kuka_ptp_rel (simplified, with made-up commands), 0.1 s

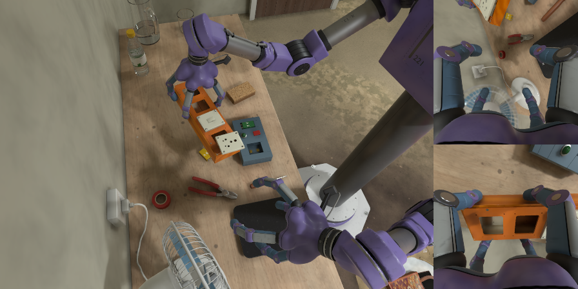R joints 46 9 79 79 -160 17, 709 -327 167, 13 1 -99, 61 79 9, 127, tips 0 -78 179, 69 -9 179, -7 69 179, -68 9 178. L joints 35 9 95 93 -118 54, 702 135 244, 37 -68 -63, -90 -9 -44, 137, tips 0 79 179, 78 0 179, 0 -78 179, -78 0 179. Camera 884 283 947, -20 -46 -86, -92 39 0

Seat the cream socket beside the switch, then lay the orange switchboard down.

R: PTP_REL {A1 0.98, A2 -2.50, A3 -1.45, A4 -3.69, A5 1.67, A6 -1.32}
R: GRIP(111.2)
L: PTP_REL {A1 3.07, A2 -2.13, A3 -3.02, A4 1.97, A5 -4.65, A6 -1.32}
L: GRIP(137.4)
